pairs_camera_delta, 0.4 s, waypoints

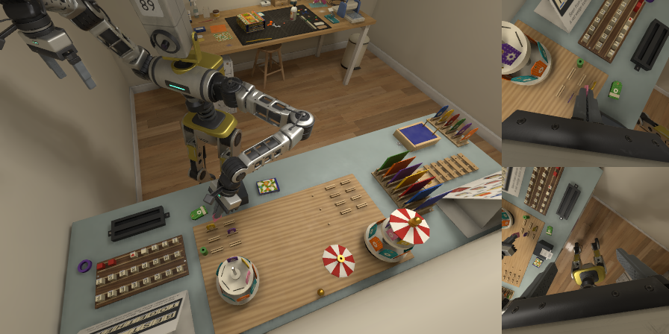R -485 -244 619, 2 58 82, -90 -35 27, 110. L -117 163 781, -33 75 57, -62 -63 46, 1. Base. Camera 921, -2 -58 -82

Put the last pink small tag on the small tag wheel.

R: position x=+0 y=+0 z=+0 rotation rx=+0.1 ry=+0.0 rz=+0.0 | L: position x=-21 y=+53 z=-75 rotation rx=-1.7 ry=-11.3 rz=-13.9 grip=-1
